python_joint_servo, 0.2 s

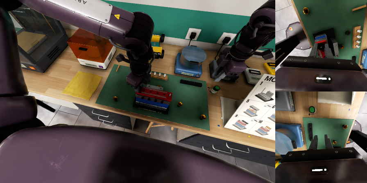R joints 123 40 -128 91 -74 24 39, 530 -266 946, 0 0 -100, -99 -13 0, 24. L joints 123 25 -119 118 -64 19 69, 400 79 916, 0 0 -100, 93 -36 0, 24. Torso joints 664. Base. Camera 121 16 1359, 50 13 -86, 24 -97 0
right.servo_j([2.153, 0.700, -2.234, 1.592, -1.299, 0.425, 0.678])
right.gripper.move(0.024)
left.servo_j([2.148, 0.435, -2.078, 2.066, -1.114, 0.336, 1.207])
left.gripper.move(0.024)
torso.move(0.664)
base.move(0.000, 0.000, 0.000)

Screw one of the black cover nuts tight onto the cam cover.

right.servo_j([2.151, 0.700, -2.234, 1.591, -1.298, 0.424, 0.678])
left.servo_j([2.179, 0.420, -2.116, 2.071, -1.072, 0.349, 0.774])
left.gripper.move(0.015)
